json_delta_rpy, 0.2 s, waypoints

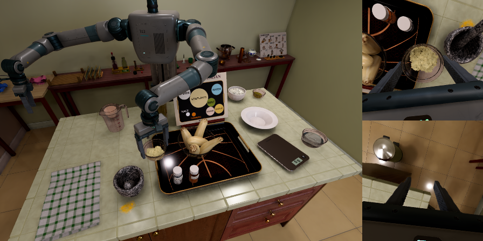R 522 -694 152, 7 -14 -99, -88 -48 0, 64. L 762 133 164, 0 -1 -100, 70 -71 1, 109. Base. Camera 1266 322 777, -76 -10 -65, -12 99 -1

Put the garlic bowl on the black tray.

{"right": {"position": {"x": -0.1, "y": 0.3, "z": 0.2}}, "left": {"position": {"x": 8.6, "y": 69.4, "z": 22.0}, "rotation": {"roll": 0.1, "pitch": 0.1, "yaw": 7.0}, "grip": 0.77}, "base": {"forward": 0.1, "left": 0.0, "turn_left": 0.0}}
